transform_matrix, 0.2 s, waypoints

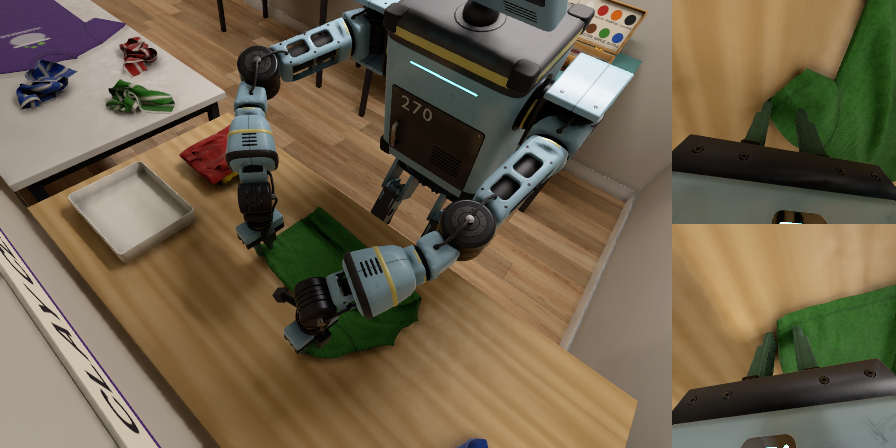R 518 -163 25, -5 1 -100, -100 8 5, 24. L 612 108 29, -1 -1 -100, -100 10 1, 33. Base. Camera 846 301 844, -51 -37 -78, -68 73 10
right matrix: -0.083 -0.996 -0.046 0.518 -0.997 0.082 0.006 -0.163 -0.002 0.047 -0.999 0.025; gripper: 0.024
left matrix: -0.096 -0.995 -0.007 0.612 -0.995 0.096 -0.012 0.108 0.013 0.005 -1.000 0.029; gripper: 0.033
base: 0.000 0.000 0.000

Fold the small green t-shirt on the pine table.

right matrix: -0.083 -0.996 -0.045 0.519 -0.997 0.082 0.005 -0.164 -0.002 0.045 -0.999 0.022
left matrix: -0.096 -0.995 -0.007 0.612 -0.995 0.096 -0.012 0.108 0.012 0.006 -1.000 0.024
